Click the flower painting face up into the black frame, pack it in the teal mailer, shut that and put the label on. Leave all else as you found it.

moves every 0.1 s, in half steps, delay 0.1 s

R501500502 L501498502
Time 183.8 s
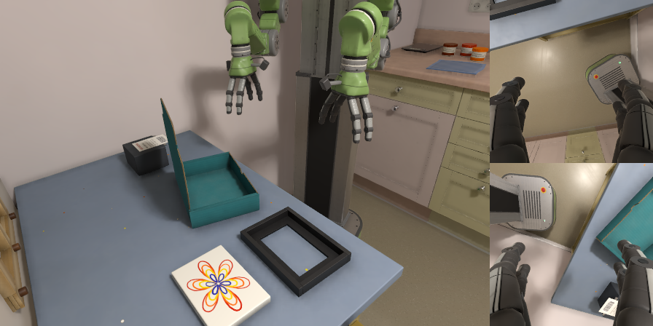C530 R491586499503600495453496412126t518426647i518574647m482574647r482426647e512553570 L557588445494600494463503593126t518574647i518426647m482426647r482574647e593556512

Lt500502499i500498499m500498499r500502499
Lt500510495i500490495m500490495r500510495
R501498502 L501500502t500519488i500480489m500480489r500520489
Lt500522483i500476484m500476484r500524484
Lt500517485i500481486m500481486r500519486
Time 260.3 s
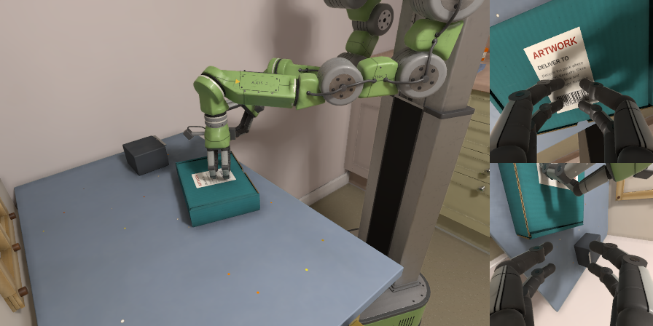C530 R473601485425560473443420480050t518467647i518533646m482533646r482467647e586573539 L471618445499600500502500600020t519519646i518482646m482480646r482519646e549555440

hold
Lm500501500r500501500
L504508500t500506501i500492502m500497501r500506501
L504488500t500507501i500491502m500496501
L504464498t500507501i500490502m500495501r500506501
L503446496t500502500i500495501m500498500r500502500
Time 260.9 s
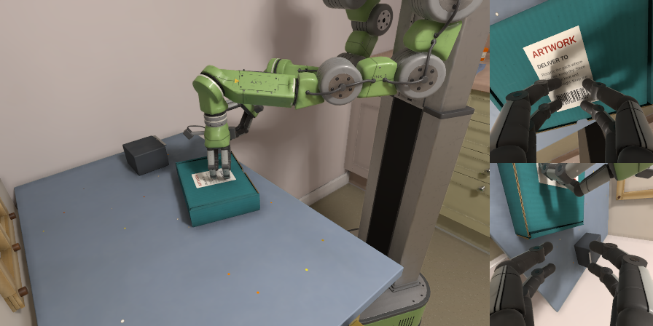C530 R472601485425561473443420480050t518467647i518533646m482533646r482467647e586573539 L472616446500600500502500600031t519524647i518476647m482478647r482523647e549554440

L504442491500500504500t500503499i500497499m500495499r500504499
L506448481500500509500t500508499i500493499m500491499r500509499
L505454461502500517500t500513500i500489499m500486500r500513500
L503460437502500526500
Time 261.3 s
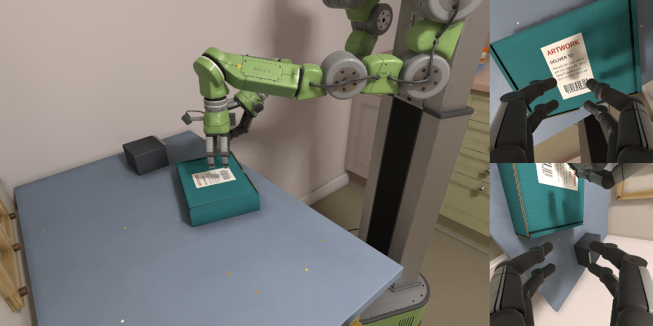C530 R472601485425560473443420480050t518467647i518533646m482533646r482467647e586573539 L472605443495600500502500600044t519530646i518470647m482471646r482529647e551551439

L503464419501500533500
L504464412501500536500
L504466412500500538500
L504466417500500538500
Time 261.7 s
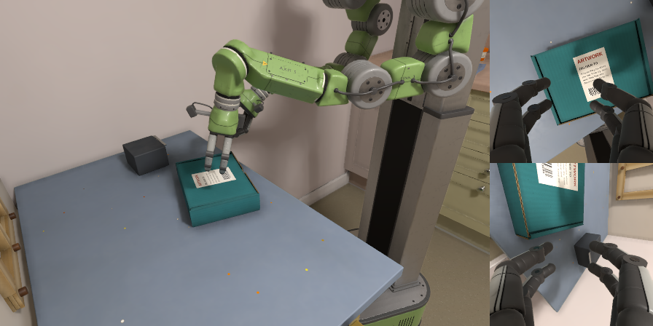C530 R472601485425560473443420480050t518467647i518533646m482533646r482467647e586573539 L472599429475597501502499600059t519538647i518463647m482462647r482537647e562555434

L504470426500498534500
L503474440500498527500
L500484462499500516500
L501494484499500507500
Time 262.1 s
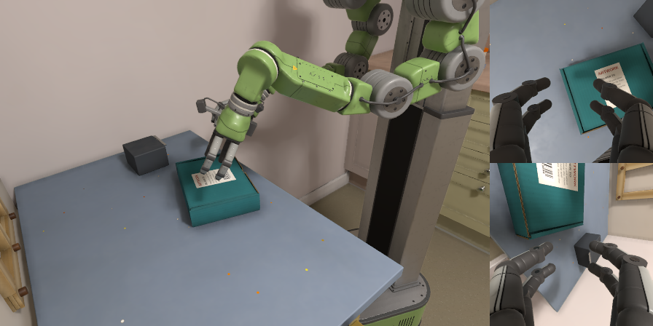C530 R472601485425560473443420480050t518467647i518533646m482533646r482467647e586573539 L472591412451587501502500600060t519538647i518462647m482462647r482537647e572561430

hold
hold
L503498501
hold
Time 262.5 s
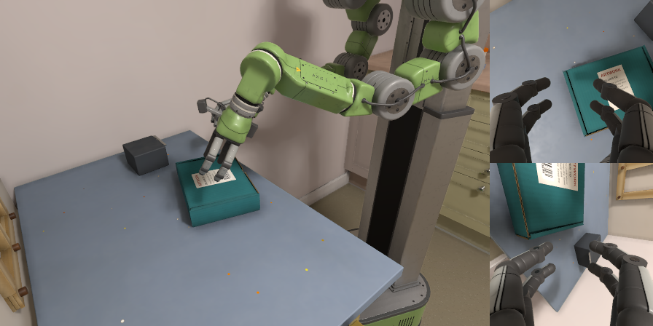C530 R472601485425561473443420480050t518467647i518533646m482533646r482467647e586573539 L471591411450587501502500600060t519538647i518462647m482462647r482537647e573561430

hold
hold
hold
hold
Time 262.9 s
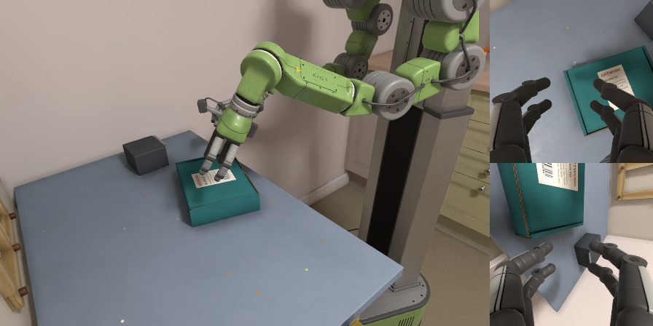C530 R472601485425560473443420480050t518467647i518533646m482533646r482467647e586573539 L472591411450587501502500600060t519538647i518462647m482462647r482537647e573561430

hold
hold
hold
hold
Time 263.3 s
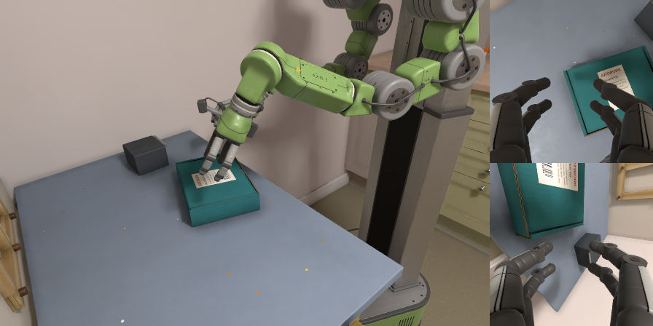C530 R472601485425560473443420480050t518467647i518533646m482533646r482467647e586573539 L472591411450587501502500600060t519538647i518462647m482462647r482537647e573561430

done
